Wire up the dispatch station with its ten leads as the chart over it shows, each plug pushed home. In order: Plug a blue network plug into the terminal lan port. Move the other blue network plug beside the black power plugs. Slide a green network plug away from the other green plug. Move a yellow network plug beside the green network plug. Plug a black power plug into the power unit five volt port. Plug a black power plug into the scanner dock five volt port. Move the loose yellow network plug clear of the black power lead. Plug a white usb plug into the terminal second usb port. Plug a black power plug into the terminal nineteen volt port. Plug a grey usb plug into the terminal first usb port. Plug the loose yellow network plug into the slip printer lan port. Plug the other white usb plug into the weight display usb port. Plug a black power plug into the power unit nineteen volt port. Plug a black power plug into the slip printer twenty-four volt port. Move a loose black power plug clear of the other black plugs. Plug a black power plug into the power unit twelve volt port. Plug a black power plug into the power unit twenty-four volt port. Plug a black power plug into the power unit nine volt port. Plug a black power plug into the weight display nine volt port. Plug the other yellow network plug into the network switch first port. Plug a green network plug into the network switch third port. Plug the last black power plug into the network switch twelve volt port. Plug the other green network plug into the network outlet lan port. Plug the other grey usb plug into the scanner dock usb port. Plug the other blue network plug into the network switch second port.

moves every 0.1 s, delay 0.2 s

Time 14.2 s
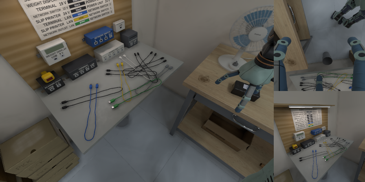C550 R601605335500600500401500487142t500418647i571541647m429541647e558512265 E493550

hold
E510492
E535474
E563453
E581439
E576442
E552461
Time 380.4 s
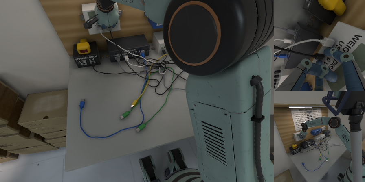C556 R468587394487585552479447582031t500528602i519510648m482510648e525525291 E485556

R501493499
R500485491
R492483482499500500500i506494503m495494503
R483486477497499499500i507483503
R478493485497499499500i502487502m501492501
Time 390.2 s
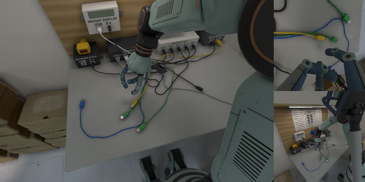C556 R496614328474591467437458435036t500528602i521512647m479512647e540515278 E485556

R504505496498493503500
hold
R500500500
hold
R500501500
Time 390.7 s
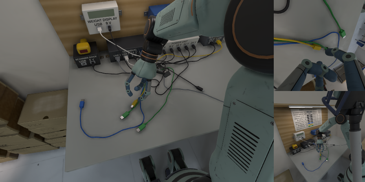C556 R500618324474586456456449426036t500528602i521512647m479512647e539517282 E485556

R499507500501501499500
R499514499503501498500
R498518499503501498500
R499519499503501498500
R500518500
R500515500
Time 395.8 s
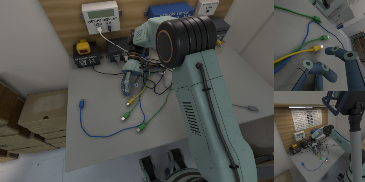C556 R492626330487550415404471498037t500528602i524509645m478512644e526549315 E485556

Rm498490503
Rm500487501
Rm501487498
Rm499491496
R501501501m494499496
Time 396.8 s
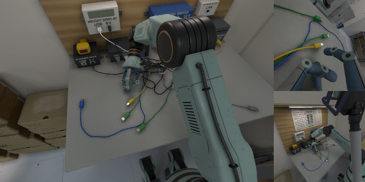C556 R492624334486553416405469497035t500528602i521508645m476508642e526549315 E485556

R502492491526501514500i499502501
R502493491527501514500
R503493491528500513500m502499500
R503493491527500512500
R502494492524500510500
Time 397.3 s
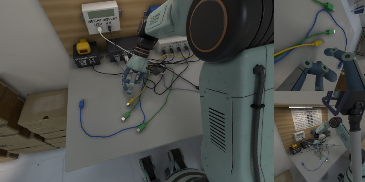C556 R493621332468579448415452479034t500528602i520511646m479512647e535527297 E485556

R501496494519500508500
R501497496513500505500
R501499498507500502500
hold
hold
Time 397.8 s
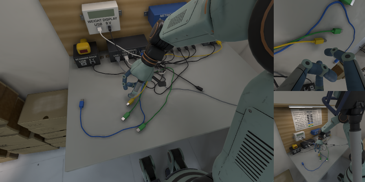C556 R494619329456587477422450462033t500528603i520511646m480511646e542514276 E485556

R500499499499495501500
R502499498499490501500
R503499498498486501500
R504500496498483502500
R504501496498482503500
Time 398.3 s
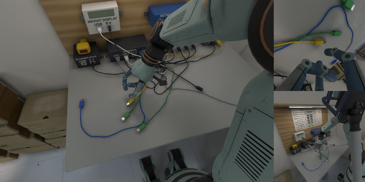C556 R494618328457586473427449454033t500528603i520511646m480511646e542514276 E485556

R504501496497483503500
R503501497497486503500
R502501498498490502500
hold
hold
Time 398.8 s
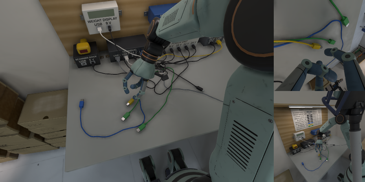C556 R496619326463583457446444438033t500528602i520511646m480511646e540517283 E485556

hold
hold
R499512500503501498500
R499524499505502496500
R499527499504501497500
R500522500502501499500
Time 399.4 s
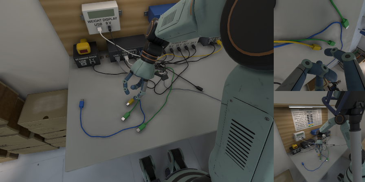C556 R496621326465584458447445436033t500528602i520511646m480511646e539518284 E485556

R500513500
hold
R500500500501500499500
hold
hold
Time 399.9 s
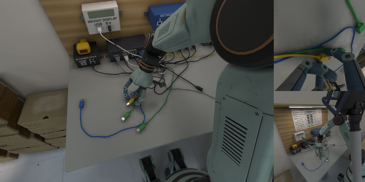C556 R496630325467586461444449435033t500528603i520511646m480511646e538520287 E485556

Ri491496500m508496500
Ri484492495m516491495
Ri484491494m516491494
Ri483490491m517490491
Ri481492490m520492489
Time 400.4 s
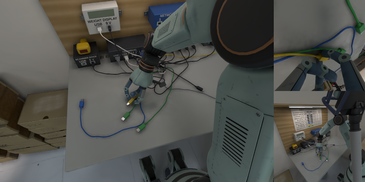C556 R496630326467586462444450434024t500528602i514508646m486508646e538519287 E485556

Ri481495491
Rm519496490
hold
Rt500500499
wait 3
R501489501500501500500
R501478502500503500500
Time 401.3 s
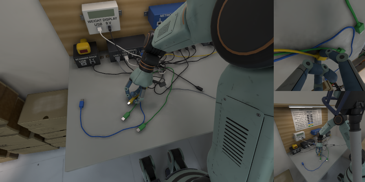C556 R496630326467586462444450434019t500528602i512502645m488502645e538519287 E485556

R503476504501511499500
R506480506501520499500
R507484508501524500500
R507487509501525500500
R507488509500525501500
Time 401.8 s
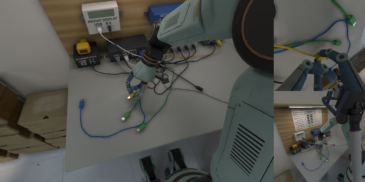C556 R497622327464587467436451441019t500528602i512501645m488502645e541515279 E485556

R508488509499525502500
R510488511498525502500
R511488513496526501500
R513489514494526501500
R515488515493525501500
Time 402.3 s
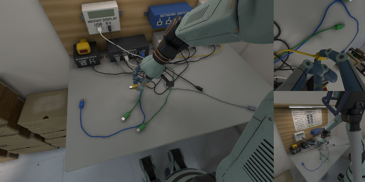C556 R502614333450586489416449481019t500528602i512501645m488502645e545511269 E485556

R516488516492525502500
R515489516492525502500
R516489516491525502500
R516489516491525503500
R517489517491525505500
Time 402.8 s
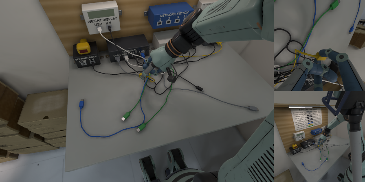C556 R509607342446584503420447529019t500528602i512501645m488502645e547510265 E485556

R516490517491524506500
R515491517491522508500
R515493518492520511500
R515494519492517514500
R514496519493515515500
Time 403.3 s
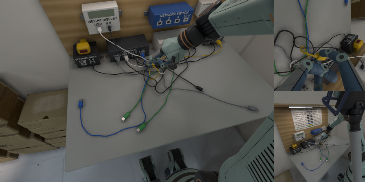C556 R517602350442581513445449566019t500528602i512501645m488502645e548510266 E485556

R513497520492513516500
R513497520492512518500
R514497520492511518500
R514497520491511518500
R513497519490510518500
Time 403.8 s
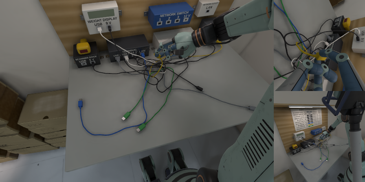C556 R525599362426563522485452586019t500528602i512501645m488502645e552513277 E485556

R513497520490509519500
R513497520490508519500
R513498518490507518500
R511498516491505515500
R508499512493504512500
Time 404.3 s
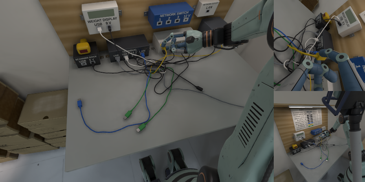C556 R532596373412540527515470594019t500528602i512501645m488502645e559521291 E485556

R504499506
R501499502499501502500
hold
R500501499
hold
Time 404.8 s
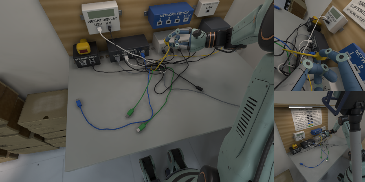C556 R535595378408527529525483595019t500528602i512501645m488502645e563526297 E485556

R500500500
hold
hold
hold
hold
hold
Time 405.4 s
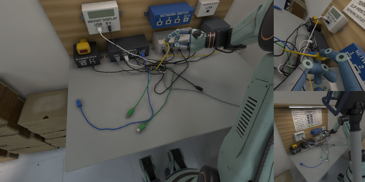C556 R535595378408527529525483595019t500528602i512501645m488502645e563526297 E485556

hold
hold
hold
hold
hold
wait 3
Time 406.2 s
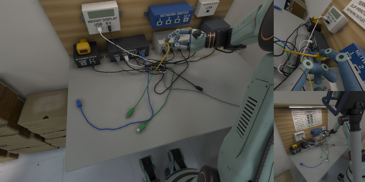C556 R535595378408527529525483595019t500528602i512501645m488502645e563526297 E485556

hold
hold
hold
hold
hold
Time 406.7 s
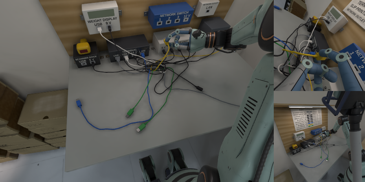C556 R535595378408527529525483595019t500528602i512500645m488502645e563526297 E485556

hold
hold
hold
hold
hold
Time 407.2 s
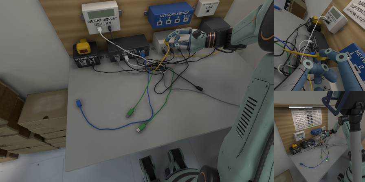C556 R535595378408527529525483595019t500528602i512500645m488502645e563526297 E485556

hold
hold
hold
hold
hold
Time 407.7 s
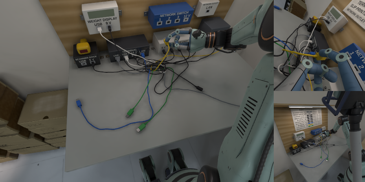C556 R535595378408527529525483595019t500528602i512500645m488502645e563526297 E485556

hold
hold
hold
hold
hold
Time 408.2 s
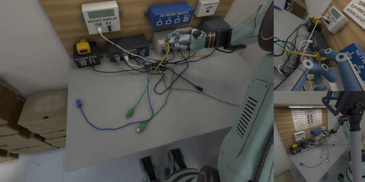C556 R535595378408527529525483595019t500528602i512500645m488502645e563526297 E485556

hold
hold
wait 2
R504500510498500506500
R508500521495501512500
R511501529494501516500
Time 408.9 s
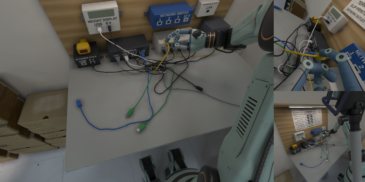C556 R535595378408527529525483595019t500528602i512500645m488502645e563526297 E485556

R512500530494501518500
R510500527494500516500
R508500522495500513500
R504500512498501508500
R501500503500501503500
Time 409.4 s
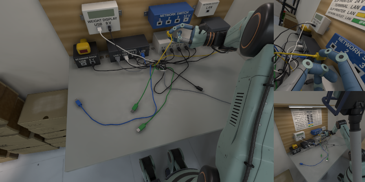C556 R540595393404503527527502596019t500528601i512500645m488502645e570540311 E485556

R500500500
hold
hold
hold
hold
hold
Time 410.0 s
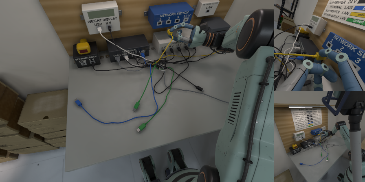C556 R541595395404499528528504596019t500528602i512500645m488502645e571544314 E485556

hold
hold
hold
hold
R493495500499500500500
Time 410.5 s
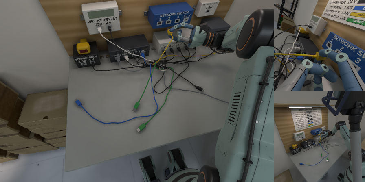C556 R541595395404499528528504596019t500528602i512500645m488502645e571544314 E485556

R485491499498500501500
R479488499497500501500
R479488501497500500500
R484491505498500500500
R490496508
